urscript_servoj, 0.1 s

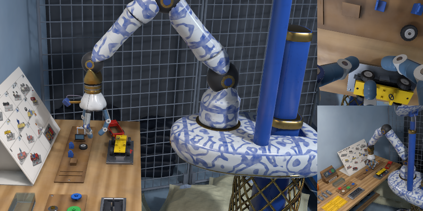R joints -11 33 -11 108 14 40 98, 502 29 106, -1 5 -100, -29 -96 -4, 33, tips 0 -25 147, 22 12 147, -21 12 147. Torso joints 540. Base. Camera 317 1403 765, -3 -93 -37, -100 1 5
servoj([-0.1931, 0.5766, -0.1943, 1.8892, 0.2388, 0.7065, 1.7125])
rq_move(195)
set_thumb([0.000, -0.025, 0.147])
set_index([0.022, 0.012, 0.147])
set_middle([-0.021, 0.012, 0.147])
set_torso([0.540])
set_base([0.000, 0.000, 0.0000])

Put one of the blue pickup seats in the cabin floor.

servoj([-0.2451, 0.7327, -0.2512, 1.6555, 0.2682, 0.7901, 1.9102])
rq_move(206)
set_thumb([0.000, -0.021, 0.145])
set_index([0.016, 0.009, 0.145])
set_middle([-0.015, 0.009, 0.145])
set_base([0.000, 0.000, 0.0001])
